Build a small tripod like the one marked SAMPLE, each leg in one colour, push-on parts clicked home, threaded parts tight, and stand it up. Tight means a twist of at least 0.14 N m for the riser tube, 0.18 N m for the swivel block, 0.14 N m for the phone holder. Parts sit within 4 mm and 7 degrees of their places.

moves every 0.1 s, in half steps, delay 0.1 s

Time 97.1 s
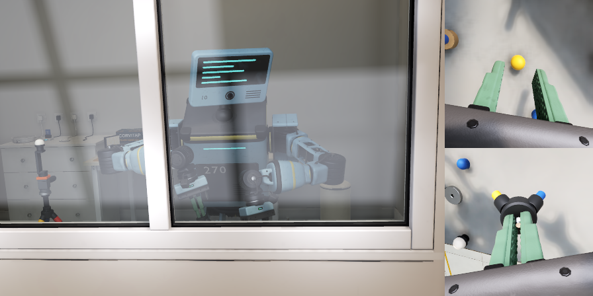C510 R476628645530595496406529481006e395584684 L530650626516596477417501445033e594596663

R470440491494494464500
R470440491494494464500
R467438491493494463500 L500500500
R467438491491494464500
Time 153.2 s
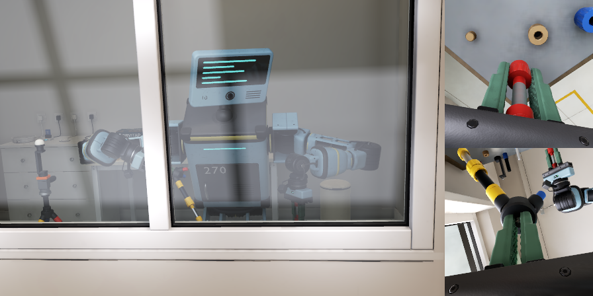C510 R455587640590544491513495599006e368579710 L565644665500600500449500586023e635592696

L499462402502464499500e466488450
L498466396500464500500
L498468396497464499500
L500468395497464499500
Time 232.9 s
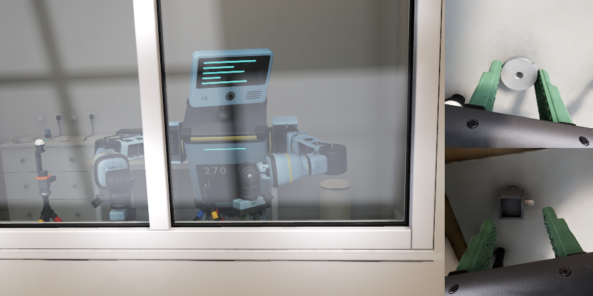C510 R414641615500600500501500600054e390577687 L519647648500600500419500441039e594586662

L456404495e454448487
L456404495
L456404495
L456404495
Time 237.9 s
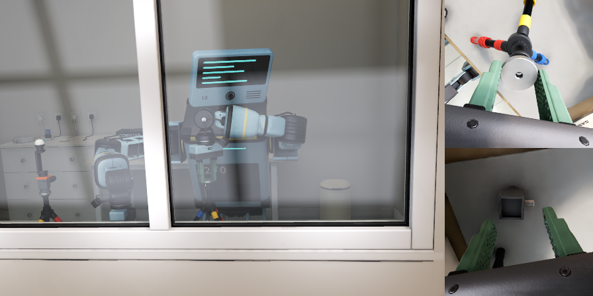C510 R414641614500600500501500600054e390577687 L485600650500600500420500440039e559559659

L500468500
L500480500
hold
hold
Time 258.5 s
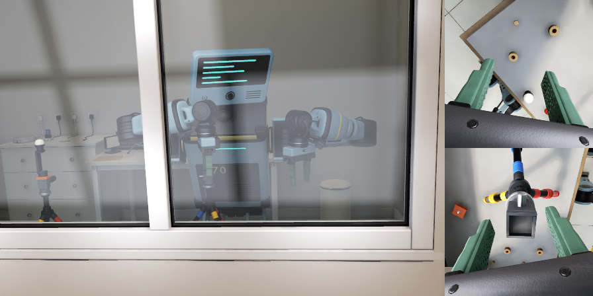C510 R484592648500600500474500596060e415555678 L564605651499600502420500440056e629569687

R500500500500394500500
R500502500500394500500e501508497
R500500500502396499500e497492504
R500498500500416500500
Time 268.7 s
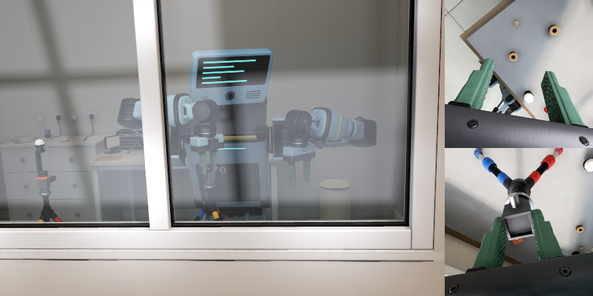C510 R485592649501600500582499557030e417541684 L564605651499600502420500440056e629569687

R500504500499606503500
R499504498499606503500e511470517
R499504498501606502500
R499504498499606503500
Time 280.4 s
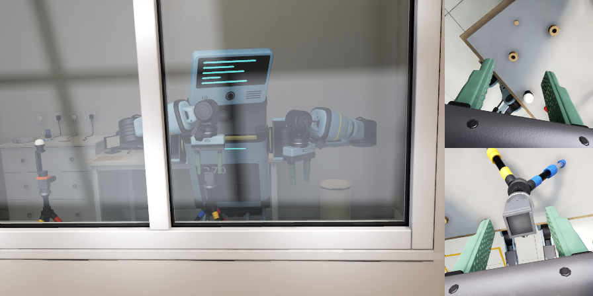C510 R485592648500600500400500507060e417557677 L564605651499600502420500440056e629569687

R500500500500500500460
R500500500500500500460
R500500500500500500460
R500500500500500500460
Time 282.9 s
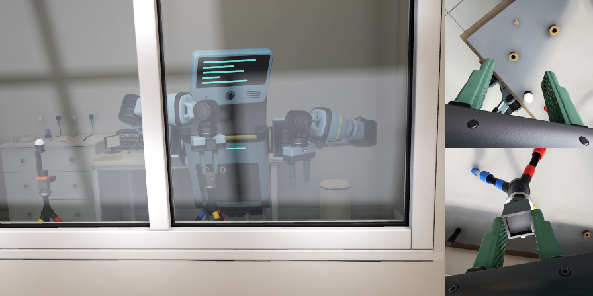C510 R485592648501600500598500520030e418538685 L564605651499600502420500440056e629569687

R499504498501606502500
R500504500501604502500e507490505
R500504500501604502500e504500500
R500504500501606502500e501504497
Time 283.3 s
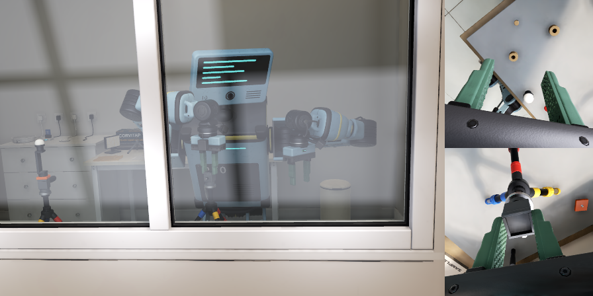C510 R485592648500600499584499445030e420534687 L564605651499600502420500440056e629569687

R500504500501606502500
R500504500501606502500e506490506
R498504501501606502500
R498504501500598500500
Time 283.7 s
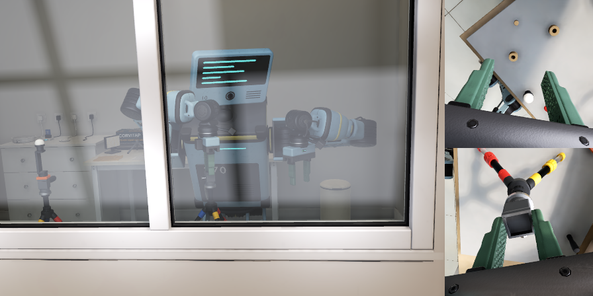C510 R486592648500600500521500402030e420533688 L564605651499600502420500440056e629569687

R498504501501562502500
hold
hold
hold
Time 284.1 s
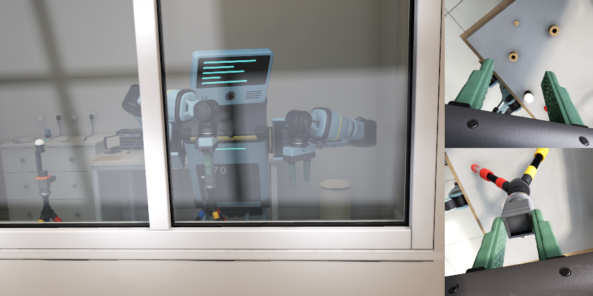C510 R486592648500600500484500401030e422530690 L564605651499600502420500440056e629569687

R500504500500502500530
hold
hold
hold
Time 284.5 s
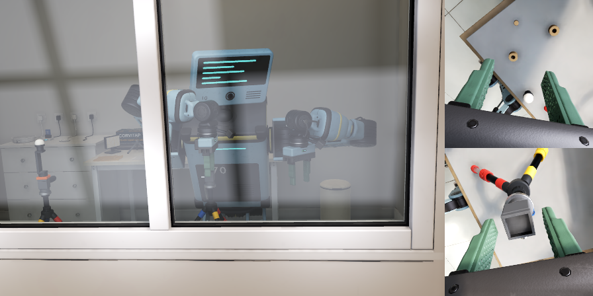C510 R485593648500600499483499401059e422530690 L564605651499600502420500440056e629569687

hold
hold
R500498500500492500500
R500496500500478500500
R502496499502456499500
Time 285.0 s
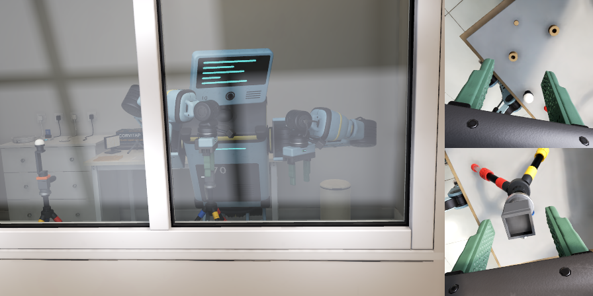C510 R486592648500600500488500401060e422530690 L564605651499600502420500440056e629569687

R502498499502430499500e487536477
R500500500500412500500
R499502498500408500500
R500500500500406500500
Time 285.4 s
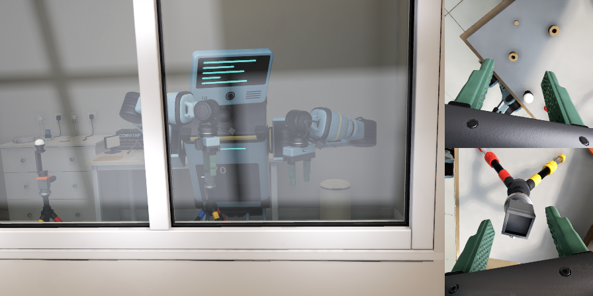C510 R486592648500600500540500408060e419536686 L564605651499600502420500440056e629569687

R500500500500406500500
R500500500500406500500
R500500500500406500500
R500500500500424500500
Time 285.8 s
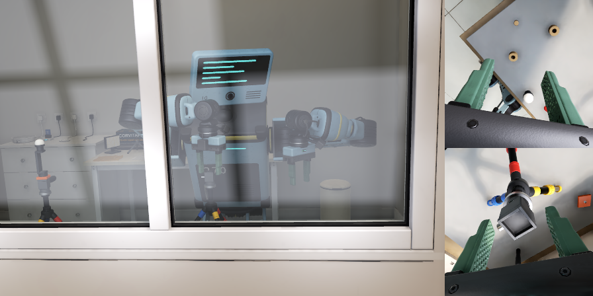C510 R486592648500600500589500455060e418542683 L564605651499600502420500440056e629569687

R500500500500454500500
R500500500500480500500
hold
hold
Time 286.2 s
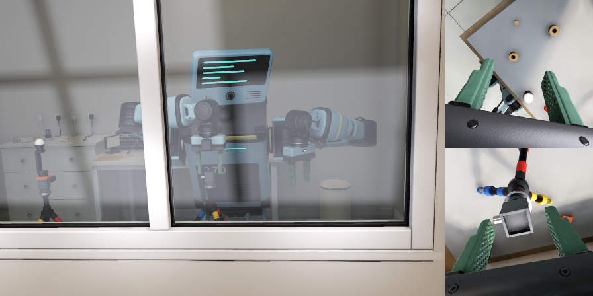C510 R486592648500600500599500484060e418545682 L564605651499600502420500440056e629569687

R500500500500502500460
R500500500500502500460
R500500500500500500460
R500500500500500500460
R500500500500500500469
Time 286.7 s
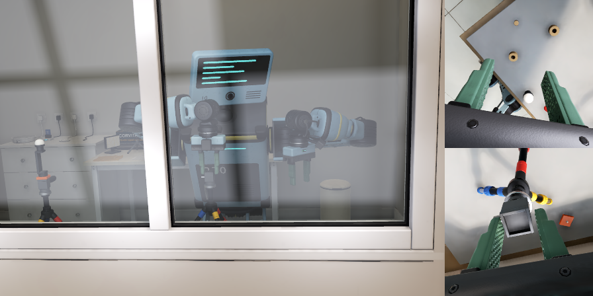C510 R486592648500600500599500484031e417544682 L564605651499600502420500440056e629569687

hold
R500502500500502500500
R500504500500516500500
R500506500500532500500e502492504
R500508500500550500500
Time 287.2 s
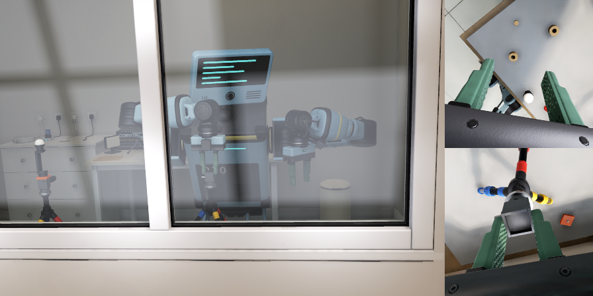C510 R486592648500600500598500480030e417544682 L564605651499600502420500440056e629569687

R502508499500558500500
R502508499500540500500
R502508499500518500500
hold
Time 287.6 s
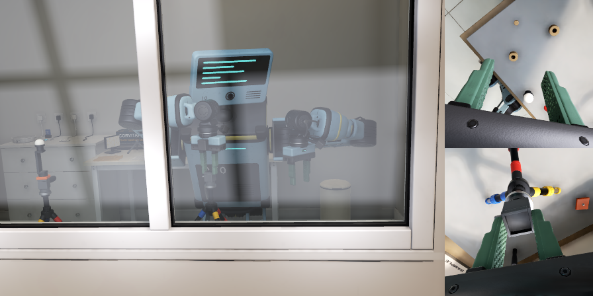C510 R485592648500600500587500451030e418542683 L564605651499600502420500440056e629569687

hold
R502504499
R500500500500504500530
hold
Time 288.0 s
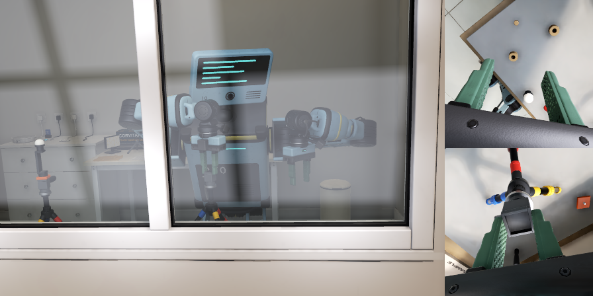C510 R486592648500600500586500450030e418542683 L564605651499600502420500440056e629570687

R500500500500504500500
hold
R502496499
R502478499
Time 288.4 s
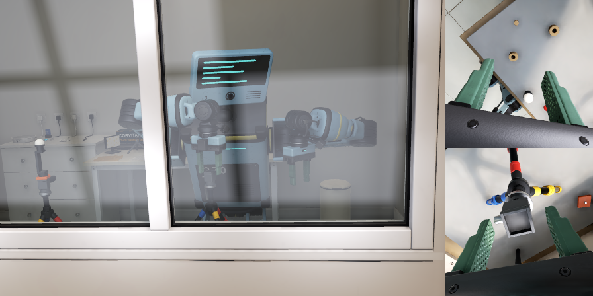C510 R486592648500600500585500448060e418542683 L564605651499600502420500440056e629569687

R500462500500494500500
R500470500500460500500
R500490500500424500500e502508495
R500502500502406499500e500516491
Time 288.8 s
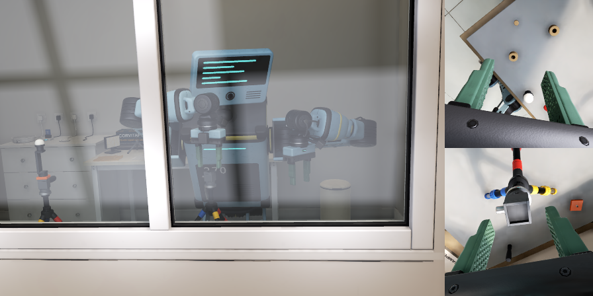C510 R486586648500600500594500466060e419541684 L564605651499600502420500440056e629569687

R500502500502402499500
R500500500500402500500
R500500500500402500500
R500500500500402500500
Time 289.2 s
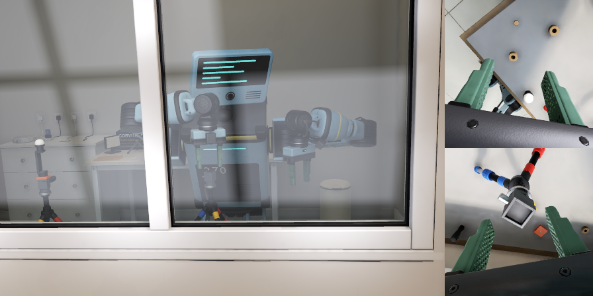C510 R486586648500600500593500536060e418545682 L564605651499600502420500440056e629570687

R500500500500402500500
R500500500502402499500
R500500500502402499500e499516494
R500500500499402498500e501504497
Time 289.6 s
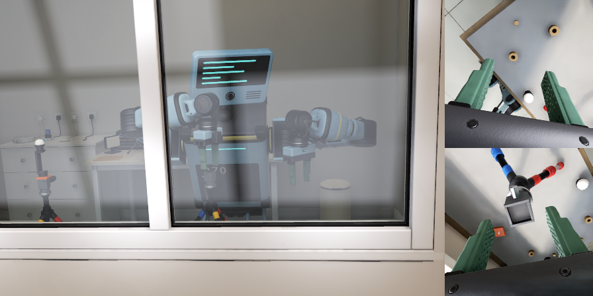C510 R486586648500600500545500589060e418550679 L564605651499600502420500440056e629570687

R500500500500402500500e497494504 L493498499
R500500500500402500500 L456484499500494500500e471478472
R494500494500406500478e497504499 L414470497500488500500
R463504466496426502500e482494508 L393464497500484500500
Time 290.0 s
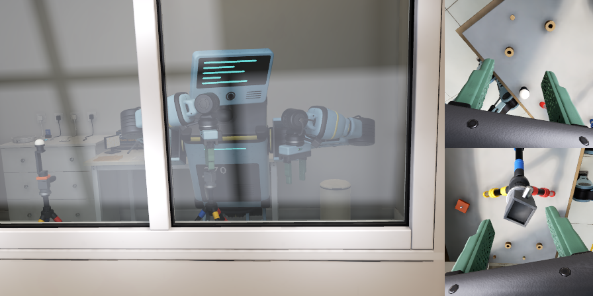C510 R486586648500600500475500597060e418550679 L558603651499600502421500438056e626568685

R433506436492450502500e466496512 L391464496500484500500
R425522430490460503500 L392464498500484500500
R428542432491462505500 L392464498498484501500
R435562435490462508500 L393464497498484501500
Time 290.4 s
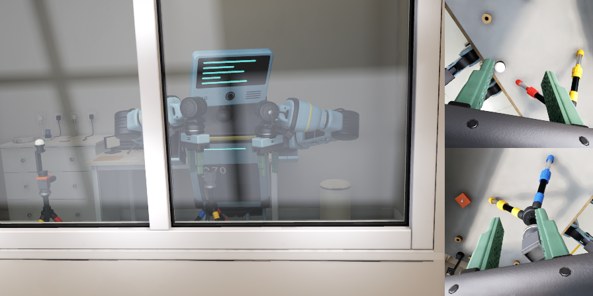C510 R473590636498600494440504580038e413551680 L535595650499600502429501429056e608559672

R438572441490464508500 L393464497500486500500
R440576441490464508500 L393466497500486500500e401462477
R440576441490462508500 L392472498501484502500e400464484
R440576441489462508500 L391478496498484501500
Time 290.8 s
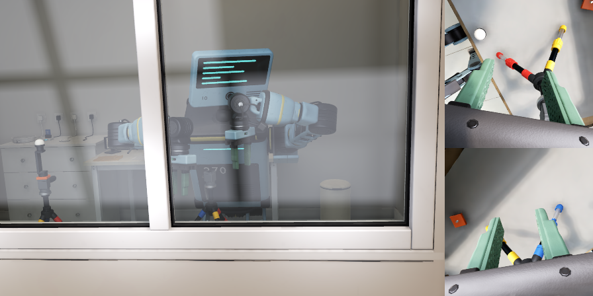C510 R459605623495599487420504560038e406560680 L512587650499600502438502422056e587552665

R440578441489462508500 L391490496498486501500
R441578443490464508500 L401506498498486501500
R441578443490464508500 L417520498498488501500
R449578448490466508500 L451516497
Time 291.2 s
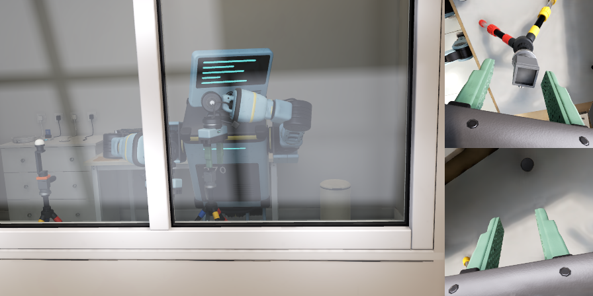C510 R446622611494597478407502536038e400570681 L489586649499600502447501415056e565548663

R458576457492472507500
R477548474495484503500 L500500500501500502500
R492516490
R500500500
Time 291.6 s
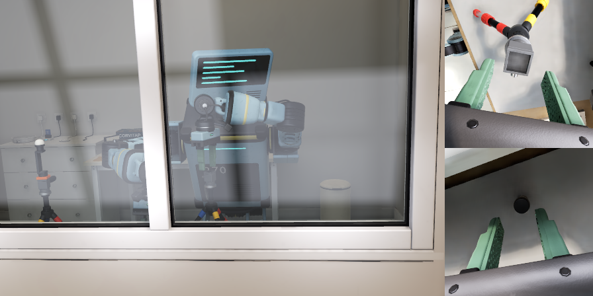C510 R438634603495596473402500520038e399578681 L485588649499600502448501414056e559549663

hold
R499502498 L502502499
R492512490 L508512498500494500500
R489524483 L512522498500490500500
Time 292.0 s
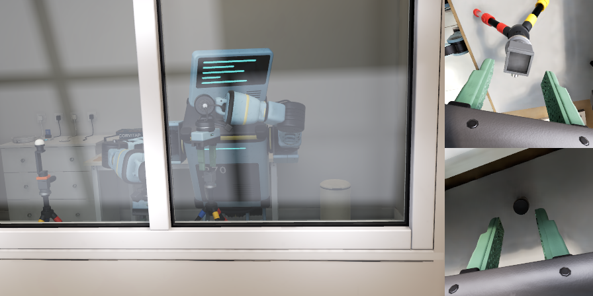C510 R438635603495596473402500520038e398578681 L485588649499600502449501414056e559549663

R490538482 L508530498500492500500
R494544485 L504532498e505506497
R496538489 L500534500e505508497
R498528492 L500532500
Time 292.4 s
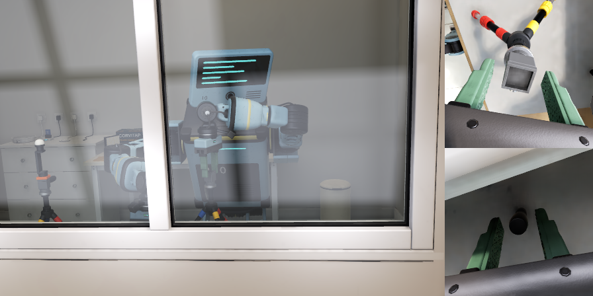C510 R436643599495596473402500520038e400582680 L487595648499600502453502412056e561551662

R500514496 L500520500
L500508500
hold
R500500500500500500462 L500500500500500500460
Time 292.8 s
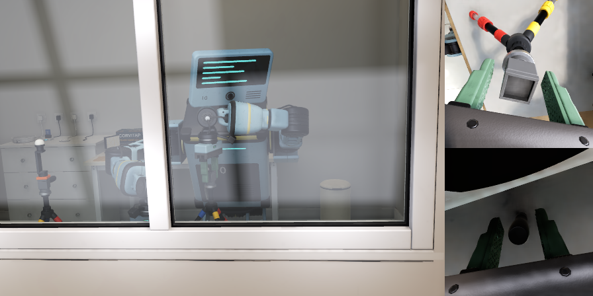C510 R436646598495596473402500520038e401584680 L487598649499600502453502412056e562553661

R500500500 L500500500500500500460
L500500500500500500460
L500500500500500500467
hold
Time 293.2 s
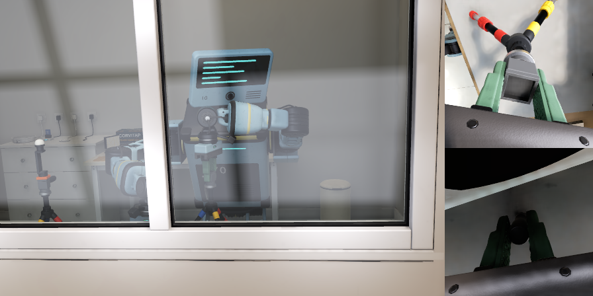C510 R436646598495596473402500520019e401584680 L487598649499600502453501412030e562553661

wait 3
R501496502
R504480507499504494500
R509464516498510488500
R514462526496516480500
R517468534494522473500
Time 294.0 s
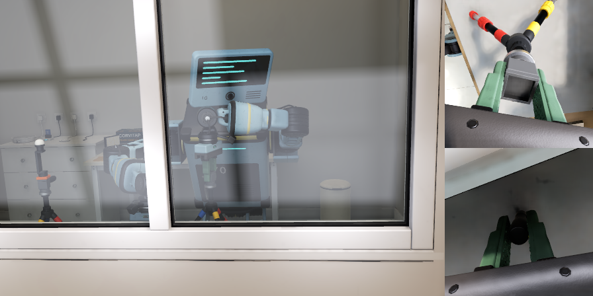C510 R437642600498596472403504523019e399582681 L487598649499600502453502412030e562553661

R518472538494524469500
R518474538494524469500
R518474538495524471500
R518474538495526471500
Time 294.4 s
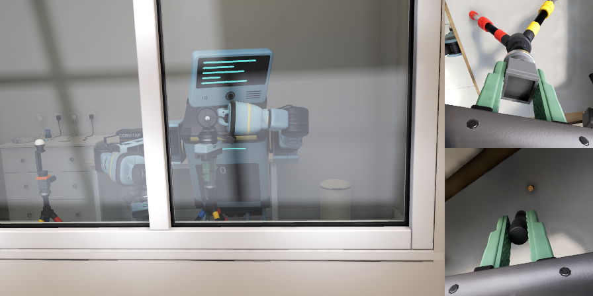C510 R441635608512593466411526538019e388582688 L487598649499600502453501412030e562553661

R518474538494526469500
R518474538494524469500
R518472538497522470500
R518472538501522468500
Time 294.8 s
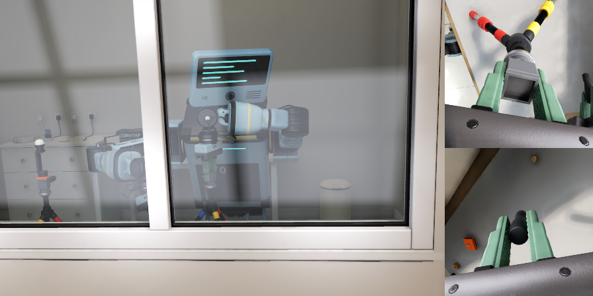C510 R445630616526587459428546552019e380584696 L487598649499600502453501412030e562553661

R518474538502520467500
R518474538504518466500
R518472538504518466500
R519472540506518465500
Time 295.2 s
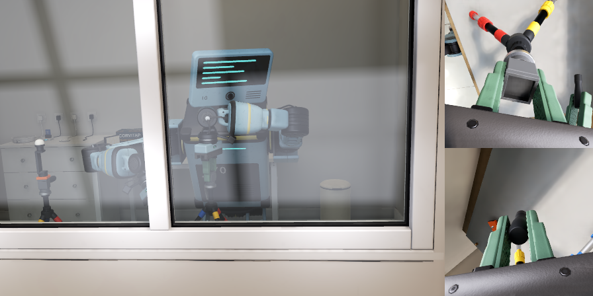C510 R449624624540580454450560562019e373585703 L487598649499600502453501412030e562553661

R518470538506518465500
R518470538504518466500e474500540
R517472539504518466500
R517472539506518465500
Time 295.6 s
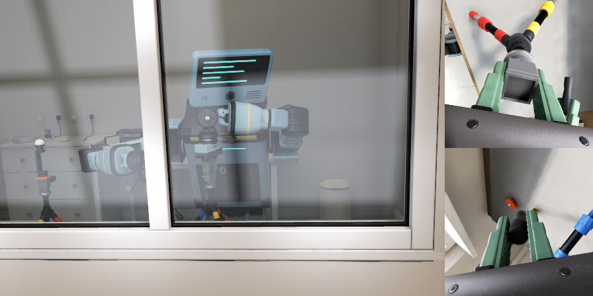C510 R453617633552569450476568569019e368587711 L487598649499600502453502412030e562553661

R518472538508514464500
R519470540510512465500
R518470540512510464500
R518470540512510464500
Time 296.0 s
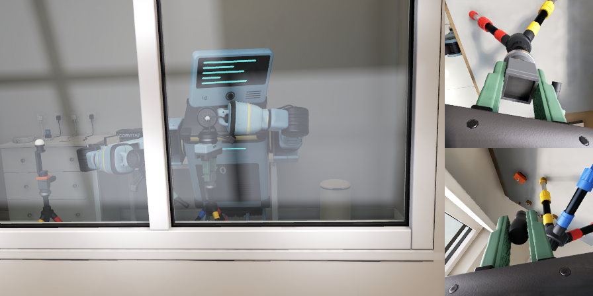C510 R457611641563557447502567574019e364588719 L487598649499600502453501412030e562553661

R518472540512508464500
R517470539512508464500
R517470539515508465500
R518470540515508465500
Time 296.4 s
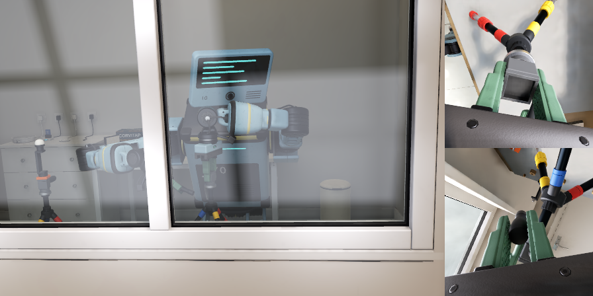C510 R461605650573543447525556579019e361589727 L487598649499600502453501412030e562553661

R517470539512508464500
R513472536511508466500
R509482525508504477500
Re500492504
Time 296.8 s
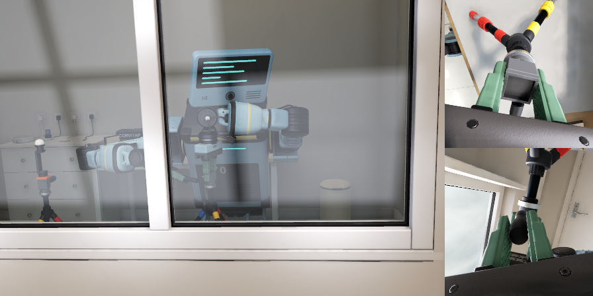C510 R464598658579528446542540582019e359589733 L487598649499600502453501412030e562553661

hold
hold
R512492493500502500500
R524486489499504498500
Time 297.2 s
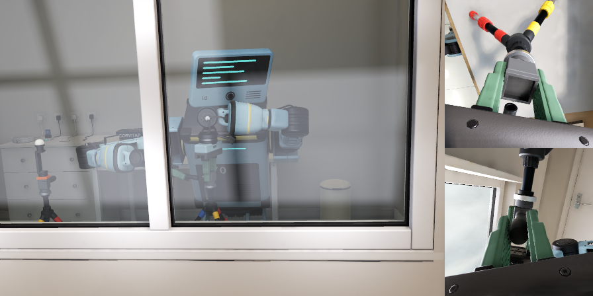C510 R465598659580525446544537582019e359588734 L487598649499600502453501412030e562553661

R522490490
R517496493
R512500493
R511500494
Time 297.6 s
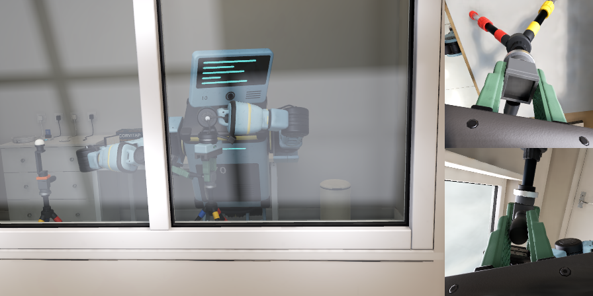C510 R469596657579525444545537581019e361591728 L487598649499600502453501412030e562553661

R506500494
hold
hold
R506498494
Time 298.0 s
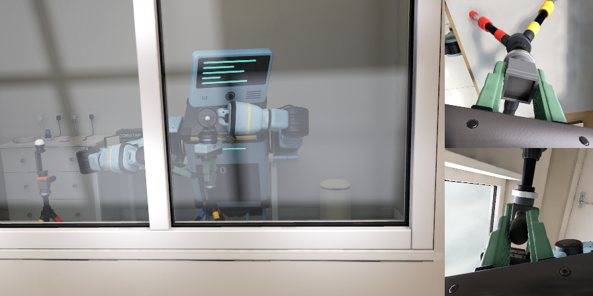C510 R471596657580525445545537581019e362592726 L487598648499600502453502412030e562553661

R513498491
R515500490 L496500505
R516500491499500498500 L489500508501502502500
R518500490 L482500512502502504500
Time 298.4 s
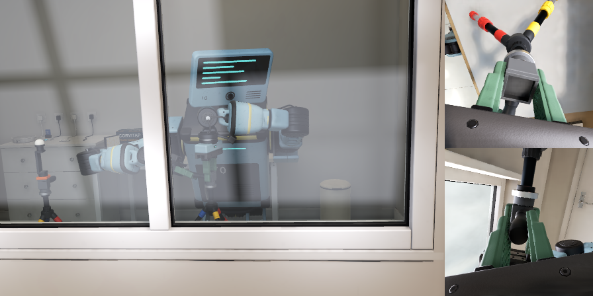C510 R472596656579525445545537581019e363593724 L487598648499600502453502412030e562553661

R523500487 L476500515503502505500
hold
hold
R515496494 L482502512501502502500
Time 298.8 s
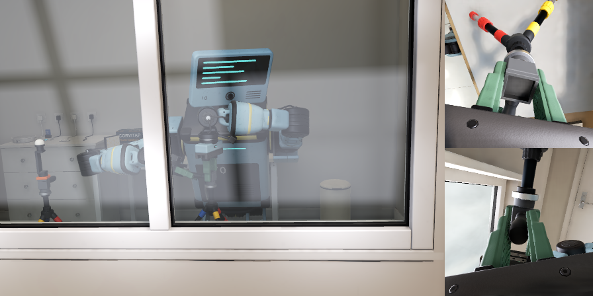C510 R473596655579525444546537581019e363593723 L487598648498600503453502412030e562553661

R506496499 L489502508
R503496501 L496502505500502500500
R501496502 L501502502499500498500
R499496503 L503502501
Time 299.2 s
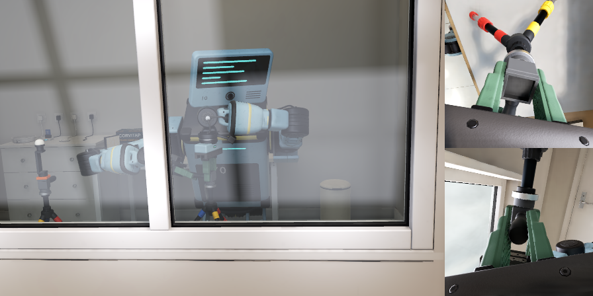C510 R472596656579525444545537581019e363593724 L487598648498600503453501412030e562553661

hold
R498496501500500500500 L504502498
L504502498
hold
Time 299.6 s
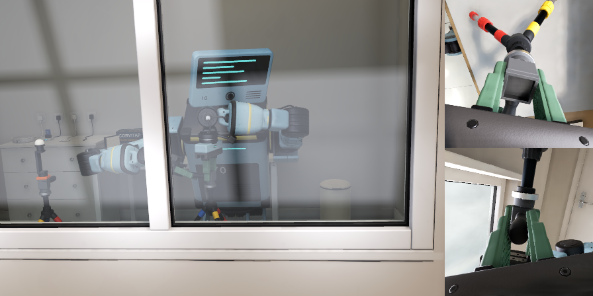C510 R472596656579525445545537581019e363593724 L487598648498600503453501412030e562553661

hold
R498500501 L502502499
R498502501500500500519 L500502500499502498524
hold
hold
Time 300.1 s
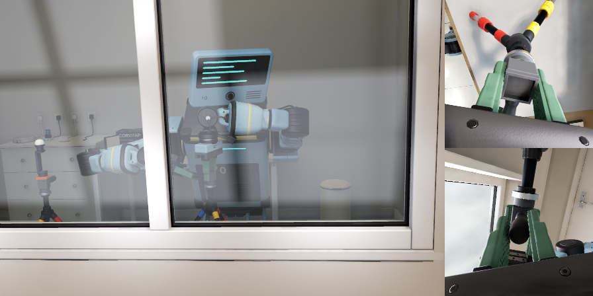C510 R472596656579525445545537581029e363593724 L487598649498600503453501412037e562553661

L500500500499500498500
R495500503 L500496500
R468500517 L500476500
R440500535e467456589 L500452500
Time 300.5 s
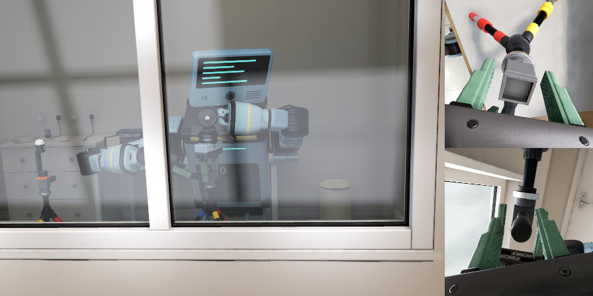C510 R471596656579525445545537581038e362593725 L487598648499600502452502412054e562553661

R432504535504500507500e471450589 L504444491500508500500
R446510518513500520500 L512452475500518500500
R459516504521498530500 L520468457500528500500
R462516501523498533500 L524480448500534500500
